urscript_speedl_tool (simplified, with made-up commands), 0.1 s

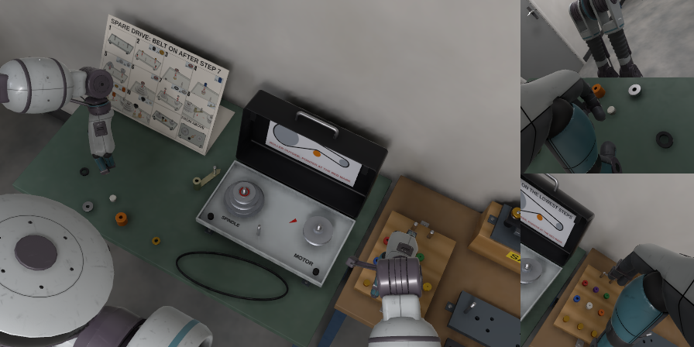R 372 1421 554, 0 100 0, 48 0 88, 119, tips 21 -14 152, 30 130 154, 6 130 155. L -381 1658 965, 0 100 0, -26 0 97, 22, tips 24 -29 133, 25 -87 135, 9 -54 93. Base. Camera 2537, 4 87 49, 100 -5 0

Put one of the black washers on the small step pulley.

right: speedl(in_tool([0.000, 0.000, 0.000, 0.00, 0.00, 0.00]), a=5)
right: rq_move(0)
right: set_thumb([0.000, 0.000, 0.000])
right: set_index([0.000, 0.000, 0.000])
right: set_middle([0.000, 0.000, 0.000])
left: speedl(in_tool([0.129, 0.072, 0.042, 0.02, -0.02, -0.05]), a=5)
left: rq_move(208)
left: set_thumb([0.000, 0.000, 0.000])
left: set_index([0.000, 0.000, 0.000])
left: set_middle([0.000, 0.000, 0.000])
set_base([0.000, 0.000, 0.00])
